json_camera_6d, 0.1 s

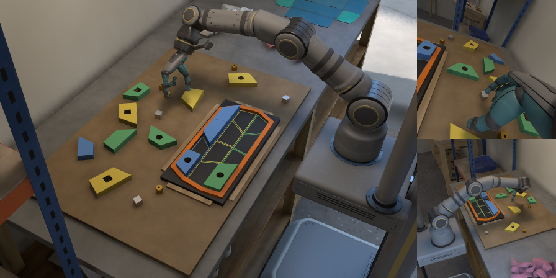R -92 -141 1410, 17 89 43, -87 34 -37, 36, tips 13 6 104, 13 73 105, 5 37 62. Base. Camera 1798, 1 -72 -69
{"arm": {"position": [-0.092, -0.141, 1.410], "rotation": [0.473, 0.307, -0.826, -0.865, 0.338, -0.370], "gripper": 0.036, "thumb": [0.013, 0.006, 0.104], "index": [0.013, 0.073, 0.105], "middle": [0.005, 0.037, 0.062]}, "base": [0.000, 0.000, 0.000]}

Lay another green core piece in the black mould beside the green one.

{"arm": {"position": [-0.122, -0.159, 1.428], "rotation": [0.157, 0.332, -0.930, -0.986, 0.106, -0.128], "gripper": 0.037, "thumb": [0.013, 0.005, 0.104], "index": [0.013, 0.073, 0.105], "middle": [0.005, 0.037, 0.062]}, "base": [0.000, 0.000, 0.000]}
